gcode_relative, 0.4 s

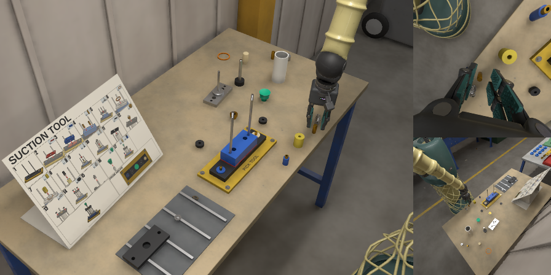R 525 -214 76, 1 -5 -100, 100 8 0, 32. Base. Camera 501 951 1058, 24 -68 -69, -94 -34 1

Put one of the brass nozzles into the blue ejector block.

G91 G1 X-1.8 Y-0.2 Z-6.5 A0.1 B0.1 C0.5 S31.9
